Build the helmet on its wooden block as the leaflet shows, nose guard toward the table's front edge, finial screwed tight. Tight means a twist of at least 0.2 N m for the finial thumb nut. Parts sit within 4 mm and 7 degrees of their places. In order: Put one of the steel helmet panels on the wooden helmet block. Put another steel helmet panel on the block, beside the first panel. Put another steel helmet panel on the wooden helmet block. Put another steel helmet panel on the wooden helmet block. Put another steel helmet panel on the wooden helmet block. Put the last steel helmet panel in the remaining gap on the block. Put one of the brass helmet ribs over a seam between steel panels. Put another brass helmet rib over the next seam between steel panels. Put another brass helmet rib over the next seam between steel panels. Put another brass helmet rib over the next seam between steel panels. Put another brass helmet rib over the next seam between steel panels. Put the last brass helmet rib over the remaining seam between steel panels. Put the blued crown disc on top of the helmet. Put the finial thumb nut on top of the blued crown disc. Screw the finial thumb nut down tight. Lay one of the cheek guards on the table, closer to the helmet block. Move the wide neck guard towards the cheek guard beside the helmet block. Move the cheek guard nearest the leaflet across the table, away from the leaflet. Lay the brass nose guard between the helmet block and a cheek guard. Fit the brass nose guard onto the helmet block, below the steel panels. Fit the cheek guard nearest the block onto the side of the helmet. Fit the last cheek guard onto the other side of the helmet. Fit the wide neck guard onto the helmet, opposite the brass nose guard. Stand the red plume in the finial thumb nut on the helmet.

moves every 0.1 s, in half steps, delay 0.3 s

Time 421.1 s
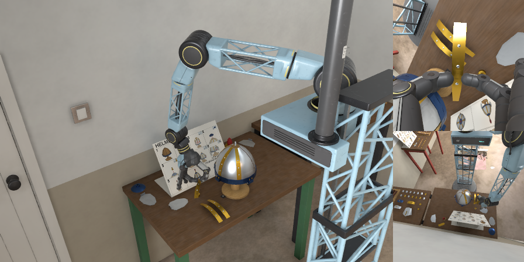C529 R488761597534593486414537536012t500480659i530608670m500515661r470595676e496591572

R506462546512548476500
R510464547512550476500
R514464546510550477500
R517466549510550477500
R521468550510548477500e510522530
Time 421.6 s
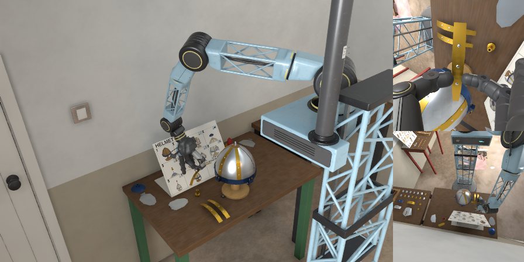C529 R489751608544587478447546572012t500480659i530608670m500515661r470595676e496594573

R523470548508550477500e511526532
R527472547508550477500e515526542
R531476548507550478500e521524550
R535478549507550478500
R537478546506550476500
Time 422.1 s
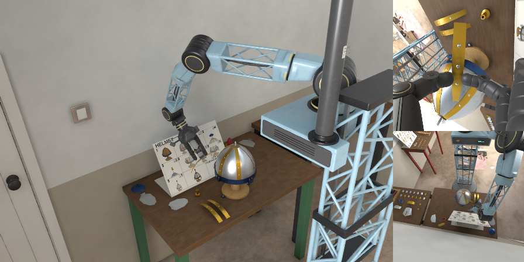C529 R494742620549580464494544590012t500480659i530608670m500515661r470595676e498598580

R540484543504550474500
R542488541504550474500
R546488540502548475500
R548490535502548475500
R547494531499548473500
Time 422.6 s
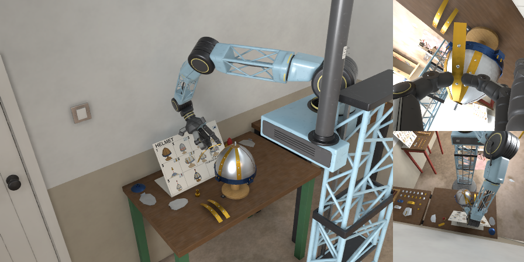C529 R503736631545573448542534584012t500480659i530608670m500515661r470595676e504604593

R549496529499548471500
R552498524496548470500e536534544
R553500519496546470500
R552502517494546469500
R553506513492544469500
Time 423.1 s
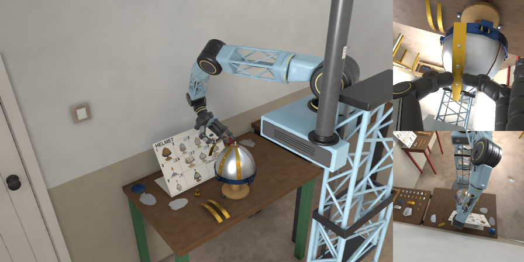C529 R514734640535564431580518557012t500480659i530608670m500515661r470595676e514610606

R553506511492542469500
R545506505491536473500
R533504502493526481500
R521504501495516489500
hold
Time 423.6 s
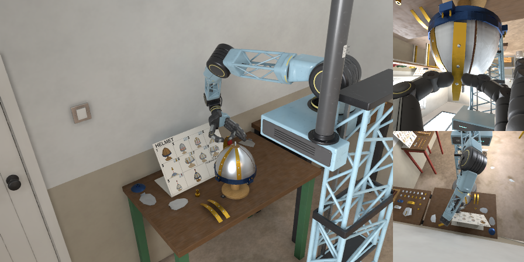C529 R527735643520552417598495520012t500480659i530608670m500515661r470595676e524619617

hold
R500500500
hold
hold
hold
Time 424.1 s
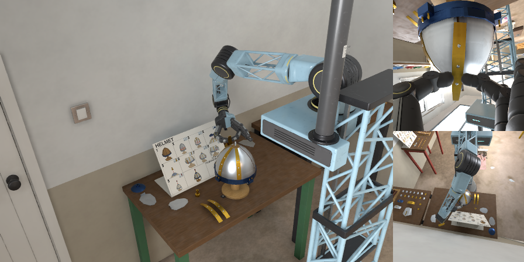C529 R532735643513548413599486507012t500480659i530608670m500515661r470595676e528621621

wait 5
R503502495504500499500
R503506489508498498500
R501508487508496500500
R497508490
R497506497502498499500
R496506499502500499500
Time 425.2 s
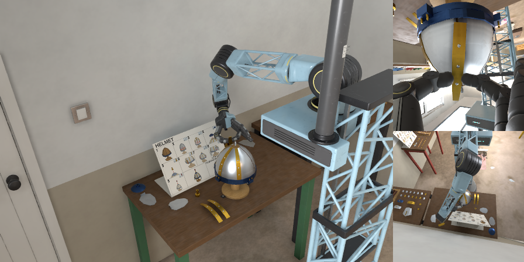C529 R532736643514550414599485507012t500480659i530608670m500515661r470595676e526620620

R495506497
R495506497
R500506500501500502500
R502506501
R502504501501500502500
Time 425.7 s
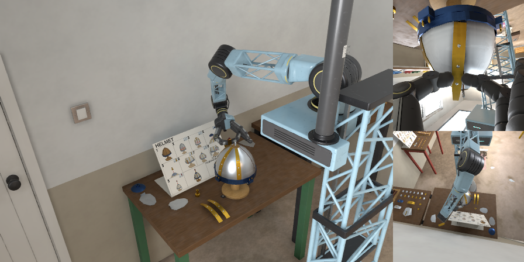C529 R531738641515552416599485508012t500480659i530608670m500515661r470595676e525620618

hold
R500500500
hold
hold
hold
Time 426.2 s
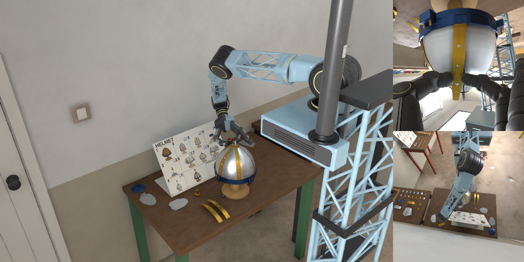C529 R531739641514552416599486508012t500480659i530608670m500515661r470595676e525620619

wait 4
R506500500500500506500
R513502501500500515500e506496509
R516504500498500517500
R515508500500500515500
R508510500501500510500
R506512500500500508500
R504508499
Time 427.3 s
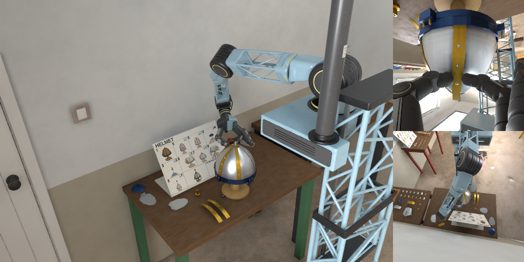C529 R534740641510553416600495508012t500480659i530608670m500515661r470595676e526619620

hold
R502500499
hold
hold
hold
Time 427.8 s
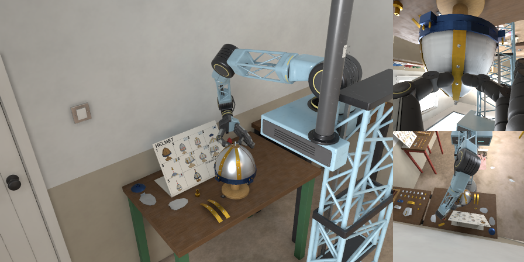C529 R535742641507553416600500508012t500480659i530608670m500515661r470595676e528620621

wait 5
Rt500504498m500494497
R500500500t500501500m500499500
Rt500499500m500501500
hold
Rt500498500m500502500
Rt500497500i500505496m500505500r500510495
Rt500495499i500509494m500507499r500517491
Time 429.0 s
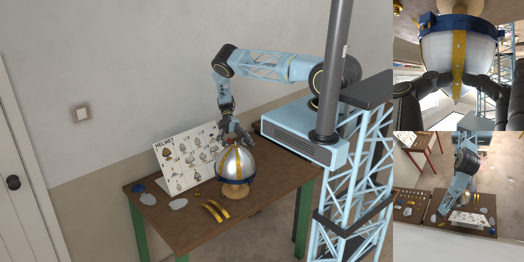C529 R535742641507553416600500508013t500479659i530608670m500515661r470595676e528620621

Rt500497499i500509493r500520488
Ri500511491r500516489
Ri500509493r500513490
R500496506i500507494r500510492
R499486519
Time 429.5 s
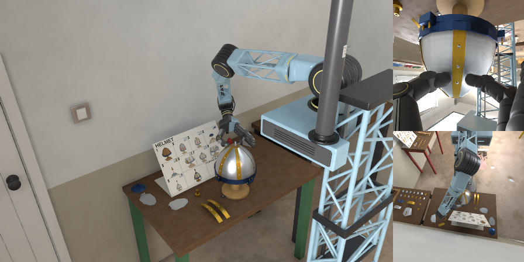C529 R535742641507553416600500508024t500475658i530616664m500522660r470612667e528620621

R495472530501496502500
R487460538502492506500
R477462529503480512500r500501499
R466480505503466520500
R456500481505454526500
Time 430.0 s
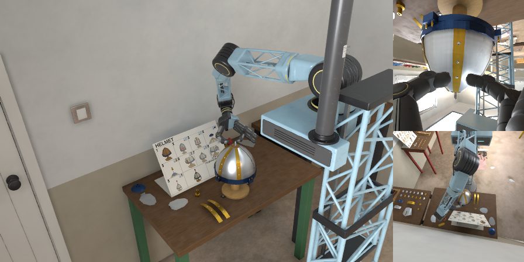C529 R534738646508554416599501510025t500475658i530624657m500523660r470624658e529619623

R453508469505450528500
R453508469505450528500e446480444
R456510468503450528500e448484445
R456512466501450529500
R457512464501450529500
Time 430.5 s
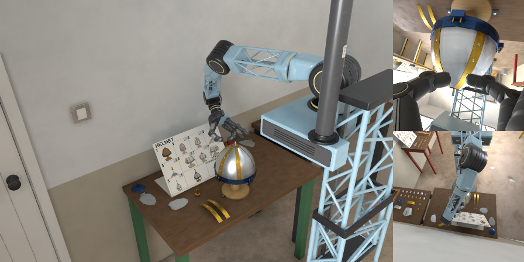C529 R525736645525560424588518543025t500475658i530624657m500523660r470624657e523614617

R461514463501450527500
R463516460499450527500
R464518458497450528500
R468518457497450528500
R470520456496450526500e467476445
